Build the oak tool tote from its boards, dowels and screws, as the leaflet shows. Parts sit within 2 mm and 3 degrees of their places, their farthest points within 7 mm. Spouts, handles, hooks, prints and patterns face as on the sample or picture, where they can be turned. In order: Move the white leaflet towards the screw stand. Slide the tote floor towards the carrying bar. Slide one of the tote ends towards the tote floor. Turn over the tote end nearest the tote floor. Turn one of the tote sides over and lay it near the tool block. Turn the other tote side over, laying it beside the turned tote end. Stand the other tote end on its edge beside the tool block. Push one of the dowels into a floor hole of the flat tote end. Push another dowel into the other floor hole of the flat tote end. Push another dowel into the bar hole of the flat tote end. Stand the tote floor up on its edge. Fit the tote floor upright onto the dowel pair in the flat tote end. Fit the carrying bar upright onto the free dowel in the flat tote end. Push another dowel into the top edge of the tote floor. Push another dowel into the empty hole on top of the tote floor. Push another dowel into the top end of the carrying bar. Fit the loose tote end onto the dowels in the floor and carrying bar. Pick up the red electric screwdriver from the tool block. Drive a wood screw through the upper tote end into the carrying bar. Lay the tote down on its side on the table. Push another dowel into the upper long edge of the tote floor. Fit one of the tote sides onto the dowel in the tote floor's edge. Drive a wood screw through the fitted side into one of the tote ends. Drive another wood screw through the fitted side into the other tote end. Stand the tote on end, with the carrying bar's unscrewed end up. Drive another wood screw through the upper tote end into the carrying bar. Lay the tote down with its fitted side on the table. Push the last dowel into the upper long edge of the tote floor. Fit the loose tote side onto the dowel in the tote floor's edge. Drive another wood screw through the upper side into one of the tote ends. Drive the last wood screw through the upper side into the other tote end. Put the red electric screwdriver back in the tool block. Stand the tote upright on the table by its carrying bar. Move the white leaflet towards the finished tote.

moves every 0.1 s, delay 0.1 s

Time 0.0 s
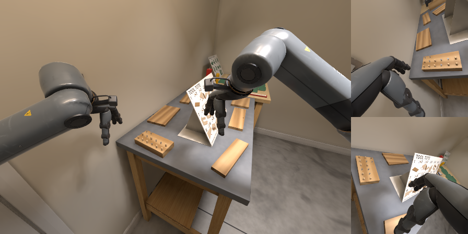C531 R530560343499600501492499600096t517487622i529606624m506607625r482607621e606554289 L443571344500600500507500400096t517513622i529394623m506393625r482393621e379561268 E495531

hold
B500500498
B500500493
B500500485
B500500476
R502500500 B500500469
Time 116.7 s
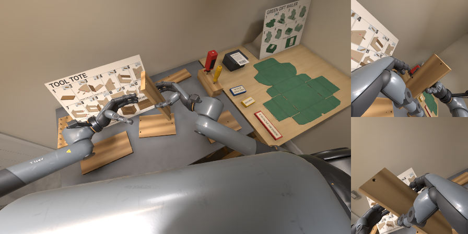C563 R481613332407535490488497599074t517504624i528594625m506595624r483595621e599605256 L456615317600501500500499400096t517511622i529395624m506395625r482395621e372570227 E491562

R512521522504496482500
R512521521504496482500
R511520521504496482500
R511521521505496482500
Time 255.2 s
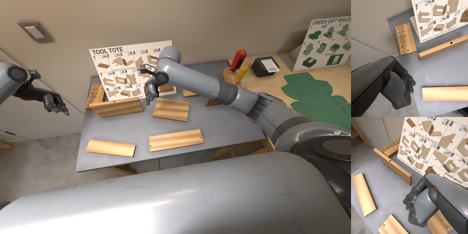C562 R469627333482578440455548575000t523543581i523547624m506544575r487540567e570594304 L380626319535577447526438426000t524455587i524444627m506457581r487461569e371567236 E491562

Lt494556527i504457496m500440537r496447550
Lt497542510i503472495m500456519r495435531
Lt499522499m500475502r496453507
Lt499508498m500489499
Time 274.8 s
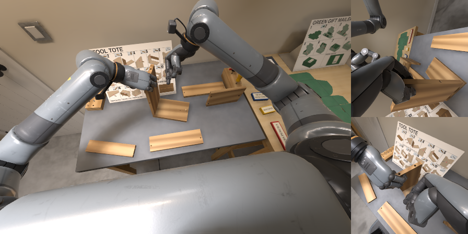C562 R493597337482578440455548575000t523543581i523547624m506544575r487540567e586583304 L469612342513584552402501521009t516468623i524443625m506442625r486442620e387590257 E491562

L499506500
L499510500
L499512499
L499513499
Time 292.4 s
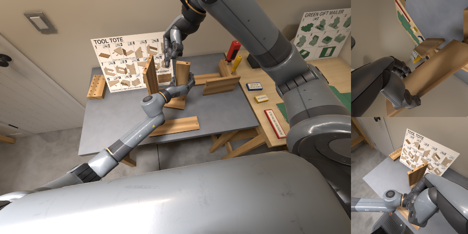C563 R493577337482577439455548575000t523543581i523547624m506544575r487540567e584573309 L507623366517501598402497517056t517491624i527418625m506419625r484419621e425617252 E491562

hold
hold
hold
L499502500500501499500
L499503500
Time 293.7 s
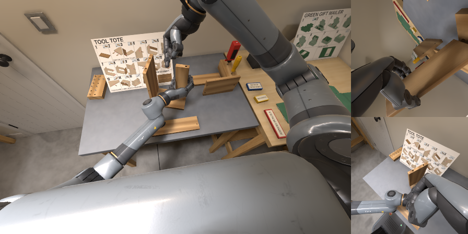C562 R493577338482578440455548575000t523543581i523547624m506544575r487540567e584573310 L507627366518498598402498518056t517491624i527419625m506419625r484419621e430619249 E491562

L500507500
L500510500
L499512500
L499514500
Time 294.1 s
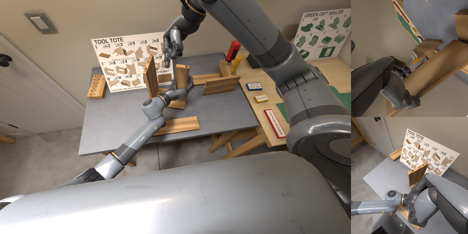C562 R493577338482578440455548575000t523543581i523547624m506544575r487540567e584573310 L507628366518497598402499518056t516491624i527419625m506419625r484419621e431619249 E491562

L499515500
L499516500
L499515500t507462492i499520497r500505499
hold
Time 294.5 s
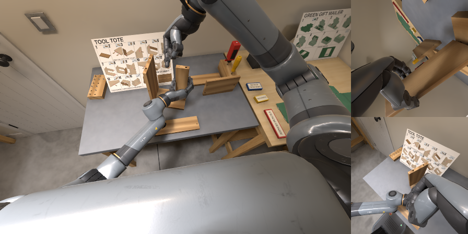C562 R493577338482578440455548575000t523543581i523547624m506544575r487540567e584573310 L507630366518496598402499518056t513491623i527419625m506419625r484419621e432619249 E491562

Lt506462492i498521496m500513497
hold
L499512500
L499514500
L499515500
L499515500
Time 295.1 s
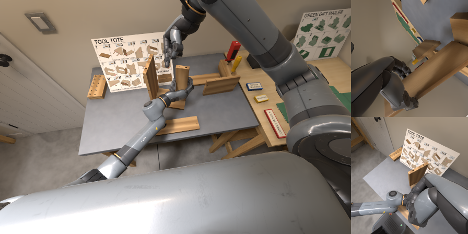C562 R493577338482578440455548575000t523543581i523547624m506544575r487540567e584573310 L507630367519496598402499519056t511492623i527419624m506419624r484419621e433620248 E491562

hold
hold
hold
L498507500
L498502500
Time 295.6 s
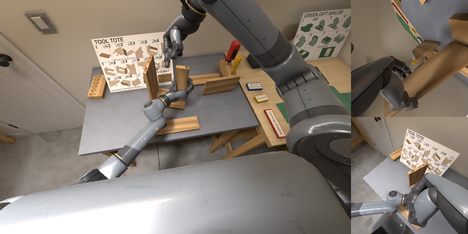C562 R493577338482578440455548575000t523543581i523547624m506544575r487540567e584573310 L507631367519496598402499519056t510492623i527420624m506419624r484419621e434620248 E491562

L499502500
hold
hold
hold
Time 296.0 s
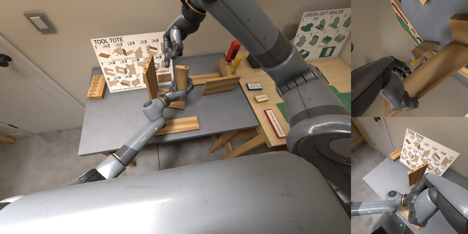C562 R493577337482578439455548575000t523543581i523547624m506544575r487540567e584573310 L507630366518498598402498518056t512492623i527419624m506419624r484420621e432619248 E491562

L500500500500500500500
Lt506462493r500505500
L500500500
hold
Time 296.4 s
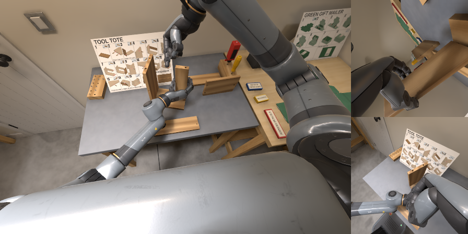C563 R493577337482578439455548575000t523543581i523547624m506544575r487540567e584573310 L507630366518497598402498518056t512492623i527419624m506419624r484420621e431619248 E491562

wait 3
Lt505461492
Lt503472496i499514498m500509498r500503500
L499502499t501492500i500504500m500503500r500501500
L499503499t500501500i500499500m500499500r500499500
Lt501501500i500499500m500499500r500499500
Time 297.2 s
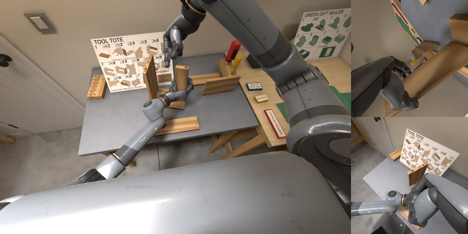C562 R493577337482578439455548575000t523543581i523547624m506544575r487540567e584573310 L507630366518497598402498518057t511492623i527419625m506419625r484419621e432619248 E491562

Lt501501500i500498500m500498500r500498500
Lt501502500i500498500m500498500r500497500
Lt501506500i501494500m500494500r499494500
Lt503508500i501489500m500489500r499489500
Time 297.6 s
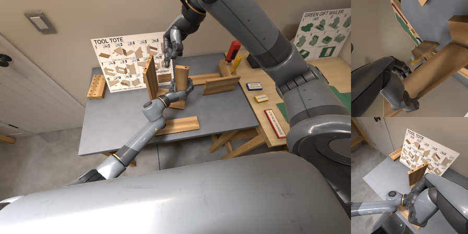C562 R493577337482578439455548575000t523543581i523547624m506544575r487540567e584573310 L507631366518498598402498518062t512495623i527416625m506416625r484417621e432619247 E491562

Lt504508500i501489500m500489500r499489500
Lt503504500i501494500
Lt502501500
hold
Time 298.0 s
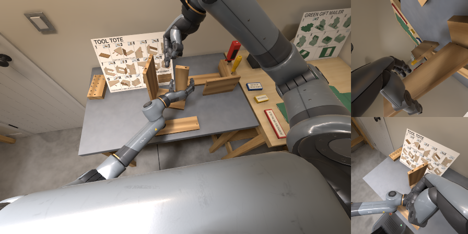C562 R493577337482578439455548575000t523543581i523547624m506544575r487540567e584573310 L507631366518498598402498518083t516504623i528404625m506405625r483405621e432619247 E491562

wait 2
L497500485
L495501471
L495501466
L495500471500500500500t500499501
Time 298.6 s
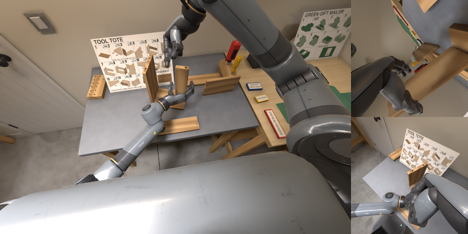C563 R493578337482577439455548575000t523543581i523547624m506544575r487540567e584573309 L506632359518498598402498518083t516503623i528404625m506404625r483404621e429620241 E491562

L497500484
L499500496
hold
hold
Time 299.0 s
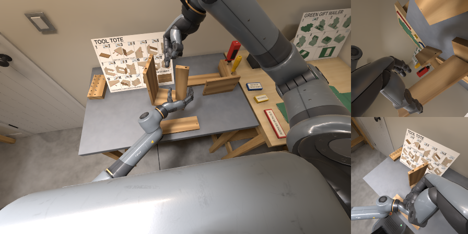C562 R493577338482578440455548575000t523543581i523547624m506544575r487540567e584573310 L504631352518498598402498518082t516502624i528404625m506404625r483404621e427621235 E491562

hold
hold
L500500499
L500500499
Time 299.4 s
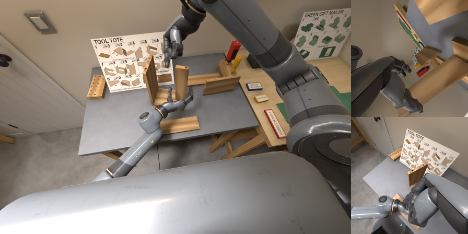C562 R493577337482578439455548575000t523543581i523547624m506544575r487540567e584573310 L504631352518498598402498518082t516502624i528404625m506404625r483404621e427621235 E491562

hold
hold
hold
hold
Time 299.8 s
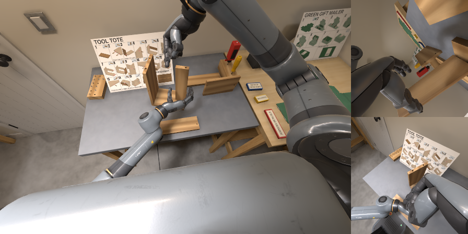C562 R493577337482578439455548575000t523543581i523547624m506544575r487540567e584573310 L504631352518498598402498518082t516502624i528404625m506404625r483404621e427621235 E491562

Lt500501499i500499500m500506499r500501500
Lt500504499i500495500m500527492r501517498
Lt501508499i501492500m500546471r504545482
Lt501509499i501493499m500541457r504551457
Lt500506499m500522462r502532452
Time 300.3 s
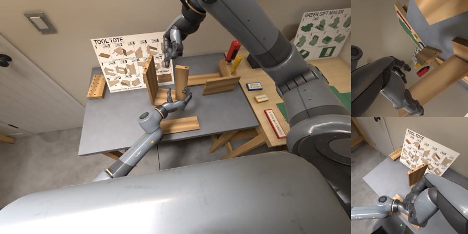C563 R493577337482578439455548575000t523543581i523547624m506544575r487540567e584573310 L504631352518498598402498518072t517509623i529397624m506444605r486439610e427621235 E491562

Lt500503499r500511470
Lm500501493
Lr500500495
Lm500500499
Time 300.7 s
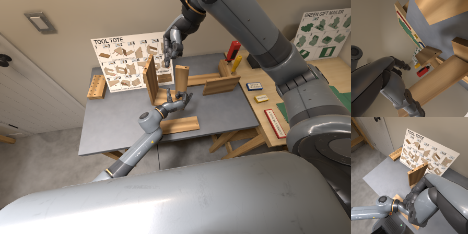C562 R493577337482578439455548575000t523543581i523547624m506544575r487540567e584573310 L504631352518498598402498518071t517513622i529395624m506456576r487461570e427621235 E491562

L492496499
L479489497
L466482495
L456476493
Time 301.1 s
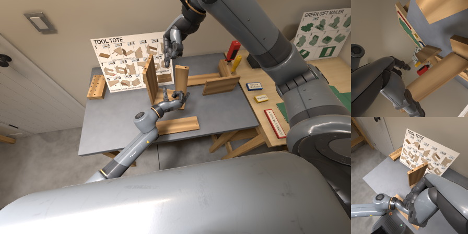C563 R493577337482577439455548575000t523543581i523547624m506544575r487540567e584573310 L498628351518498598402498518071t517513622i529395624m506456575r487460567e423620234 E491562

L451474493
L451473493
L451473493500499500500
L452473493
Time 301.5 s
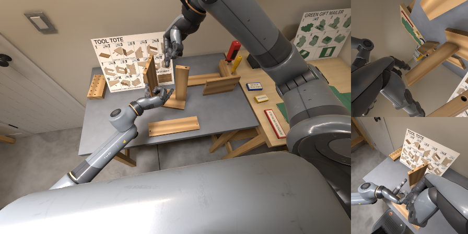C562 R493577337482577439455548575000t523543581i523547624m506544575r487540567e584573310 L479617348519499598402498519071t517513622i529395624m506456575r487460567e405612230 E491562

L451473492
L451472492
L451473493
L452473493501499499500
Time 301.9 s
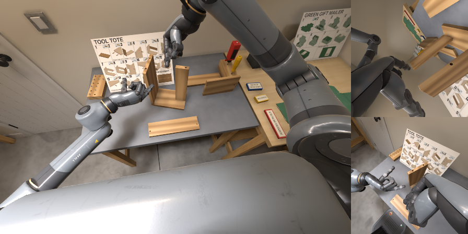C562 R493577337482577439455548575000t523543581i523547624m506544575r487540567e584573310 L458606344518499598402498518071t517513622i529395624m506456575r487460567e391601223 E491562

L457476494
L466482495
L479488497501500500500
L491495499
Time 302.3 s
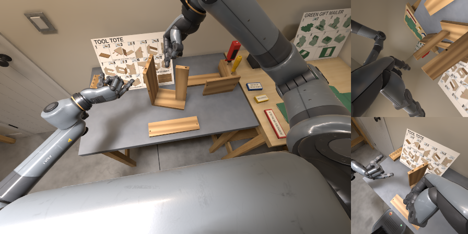C562 R493577338482577439455548575000t523543581i523547624m506544575r487540567e584573310 L441597342518499598402498518071t517513622i529395624m506456575r487460567e384592217 E491562

hold
hold
hold
hold
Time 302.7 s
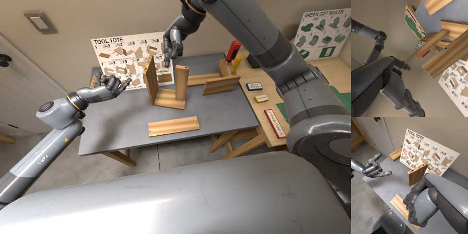C563 R493577337482578439455548575000t523543581i523547624m506544575r487540567e584573310 L440596342518498598402498518071t517513622i529395624m506456575r487460567e383591216 E491562

hold
hold
L500501500
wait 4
L497501504498498499500
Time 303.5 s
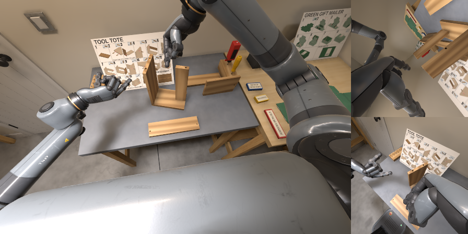C562 R493577337482578439455548575000t523543581i523547624m506544575r487540567e584573310 L440597342518498598402498518071t517513622i529395624m506456575r487460567e384591216 E491562

L488506513494494496500
L474514525489487491500
L459523536483480485500
L446532544478474479500
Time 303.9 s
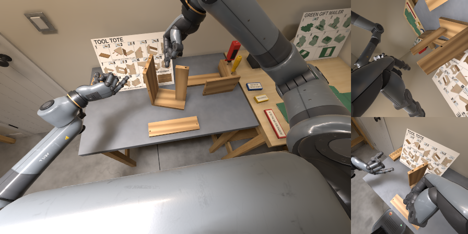C562 R493577338482578440455548575000t523543581i523547624m506544575r487540567e584573310 L434600348509506599401506508071t517513622i529395624m506456575r487460567e384592218 E491562

L436540548475468474500
L430547547473463468500
L427552542473458464500
L430555535474454461500e512509542
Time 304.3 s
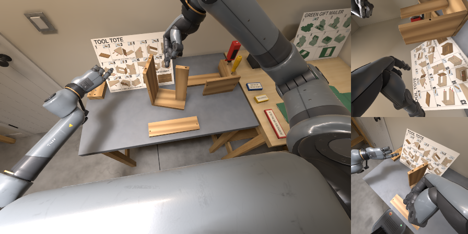C562 R493577337482578440455548575000t523543581i523547624m506544575r487540567e584573310 L407618367476544587416536459071t517513622i529395624m506456575r487460567e386596230 E491562

L437555525476452461500e511504544
L445551516479450463500e513501544
L455546508482450466500e515500543
L465538501486453470500e514497540
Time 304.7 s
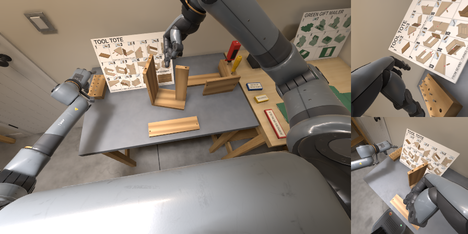C563 R493577337482578440455548575000t523543581i523547624m506544575r487540567e584573310 L380643378470586541488540409071t517513622i529395624m506456575r487460567e391598248 E491562

L474530496488457476500e513495535
L482522493490462482500e512494531
L489515493493469487500e511494524
L493509494495478492500e508495517
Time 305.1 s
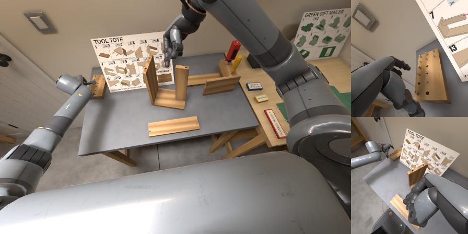C563 R493577337482578440455548575000t523543581i523547624m506544575r487540567e584573310 L368657377489599510556514418071t517513622i529395624m506456575r487460567e397596263 E491562

L497504496497487496500e505496510
hold
hold
L500500500500500500500
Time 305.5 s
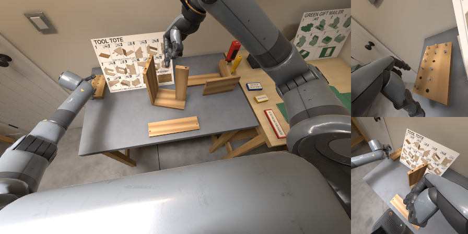C563 R493578337482578439455548575000t523543581i523547624m506544575r487540567e584573310 L366660375496600504573505432071t517513622i529395624m506456575r487460567e399595268 E491562

hold
L500500500t500497501i500501501
L500500500t500488502i499510501
Lt500484500i499516501
Lt500485496i499511500
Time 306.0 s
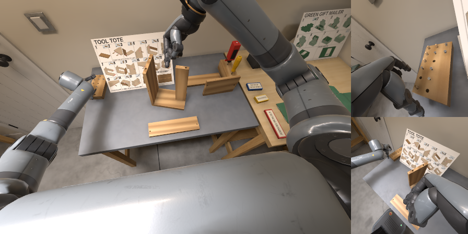C563 R493578337482578439455548575000t523543581i523547624m506544575r487540567e584573310 L366660375496600504573505432059t517505624i528403625m506456575r487460567e399595268 E491562

Lt500488490i499509493
Lt500488485i499511486
Lt500489489i499511486
Lt500490494i499510491
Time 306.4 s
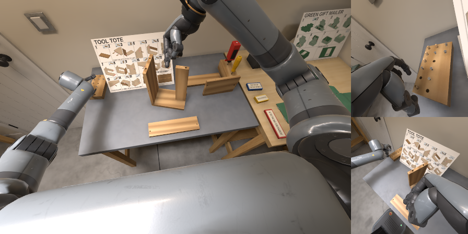C562 R493578337482578439455548575000t523543581i523547624m506544575r487540567e584573310 L366660375496600504573505432032t517486611i527420615m506456575r487460567e399595268 E491562

Lt500490498i499510496
Lt500488499i499509499
Lt500494500i500505500
Lt501498499i500504498m500500499r500500499
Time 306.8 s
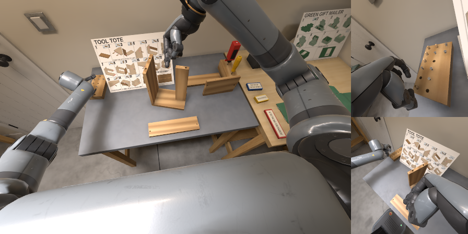C562 R493578337482578439455548575000t523543581i523547624m506544575r487540567e584573310 L366660375496600504573505432013t517474608i526431609m506456575r487460567e399595268 E491562

Lt500507500i500502500m500500499
Lt500501500i500504500m500500501
Lt500498500i500503501m500500501
Lr500500501
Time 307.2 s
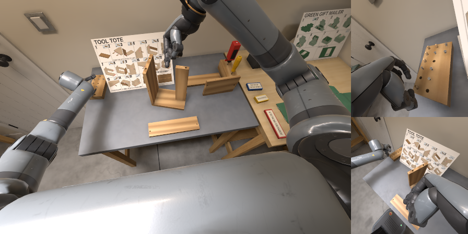C562 R493578337482578439455548575000t523543581i523547624m506544575r487540567e584573310 L366660375496600504573505432013t517475608i526435609m506456575r487460566e399595268 E491562

Lt500496500
L501503501t500493498i499508497m500500498r500500499
L502510502499501500500t500498500i500501500m500500499r500500499
L503515502t501496498i500505498m500500499r500500499
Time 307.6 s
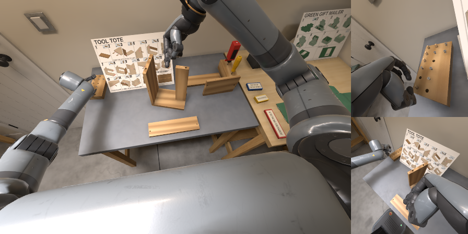C562 R493578337482578440455548575000t523543581i523547624m506544575r487540567e584573310 L367661375496600503573505432004t518469607i525441607m506456574r487460566e399595269 E491562

L501513501t499502501i500496502m500500501r500500501
L501511500t499502501
L500509499
L500508499
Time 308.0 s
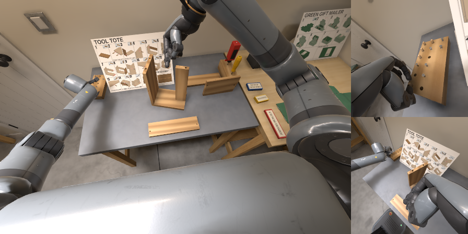C563 R493578337482578439455548575000t523543581i523547624m506544575r487540567e584573310 L367666375496600503573504431006t517470607i525438609m506456575r487460567e402596271 E491562

hold
hold
hold
hold
